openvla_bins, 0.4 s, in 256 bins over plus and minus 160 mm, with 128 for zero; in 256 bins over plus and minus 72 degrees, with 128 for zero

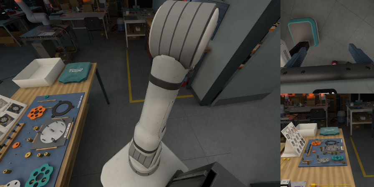R 256 -65 661, 0 68 74, 75 -49 45, 110. Base. Head -42 48. Camera 714, 0 -68 -74

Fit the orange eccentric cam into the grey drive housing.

127 128 128 128 128 128 255 148 128 128 128 128
